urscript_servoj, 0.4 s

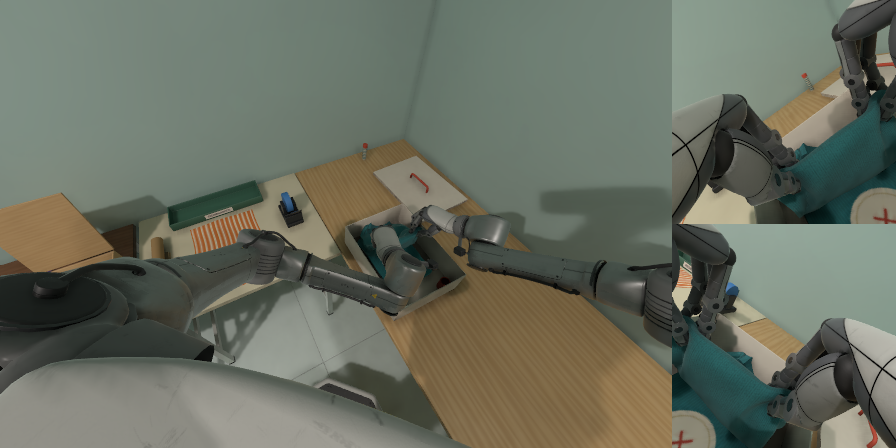R joints 57 42 -96 78 36 9 40, 686 -74 136, 12 36 -93, 52 77 36, 1, tips 17 39 135, 27 55 136, 7 58 137, -11 52 131. L joints 42 15 -84 87 -11 -101 120, 599 16 136, 36 11 -93, -79 -50 -37, 1, tips 16 -38 136, 26 -55 136, 9 -57 138, -11 -52 132. Torso joints 904. Base. Head 18 52. Camera 128 22 815, 58 19 -79, 31 -95 0
servoj([0.9963, 0.7252, -1.6725, 1.3559, 0.6325, 0.1561, 0.6927]) # right
rq_move(252) # right
set_thumb([0.017, 0.039, 0.135]) # right
set_index([0.027, 0.055, 0.136]) # right
set_middle([0.007, 0.058, 0.137]) # right
set_ring([-0.011, 0.052, 0.131]) # right
servoj([0.7340, 0.2607, -1.4728, 1.5260, -0.1884, -1.7664, 2.0934]) # left
rq_move(252) # left
set_thumb([0.016, -0.038, 0.136]) # left
set_index([0.026, -0.055, 0.136]) # left
set_middle([0.009, -0.057, 0.138]) # left
set_ring([-0.011, -0.052, 0.132]) # left
set_torso([0.904])
set_base([0.000, 0.000, 0.0000])
set_head([0.3126, 0.9063])

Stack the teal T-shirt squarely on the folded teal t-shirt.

servoj([0.9641, 0.7430, -1.6871, 1.3663, 0.6211, 0.1493, 0.6810]) # right
rq_move(255) # right
set_thumb([0.021, 0.074, 0.120]) # right
set_index([0.020, 0.035, 0.127]) # right
set_middle([0.006, 0.046, 0.131]) # right
set_ring([-0.011, 0.052, 0.132]) # right
servoj([0.7116, 0.2187, -1.4979, 1.4862, -0.1718, -1.7509, 2.1320]) # left
rq_move(255) # left
set_thumb([0.021, -0.075, 0.119]) # left
set_index([0.020, -0.034, 0.126]) # left
set_middle([0.006, -0.043, 0.130]) # left
set_torso([0.903])
set_base([0.000, 0.000, -0.0003])
